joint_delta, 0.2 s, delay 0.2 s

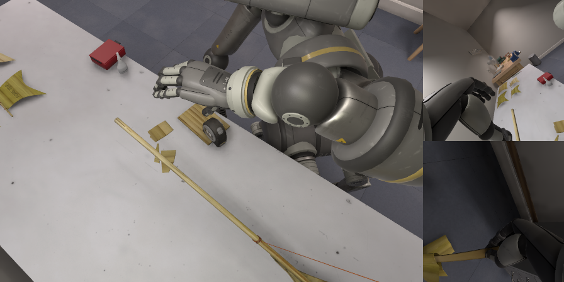R joints 84 6 -116 53 -4 -47 67, 559 -28 256, 10 -45 -89, 73 64 -24, 0, tips 13 34 103, 18 43 105, 3 42 105, -10 38 102, -23 40 92. L joints 103 121 -15 129 141 -42 -11, 572 272 1092, 38 -26 -89, -74 50 -45, 66, tips 12 0 104, 18 -79 105, 4 -78 106, -11 -79 102, -23 -80 90. Torso joints 12. Camera 578 566 1466, -8 -48 -87, -99 14 1

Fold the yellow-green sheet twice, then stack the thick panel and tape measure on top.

R482486500448481540512500t502530483i498474482m501484489r500500500l500500500 L500500500500500500500501i500500500m500500500r500500500l500500500
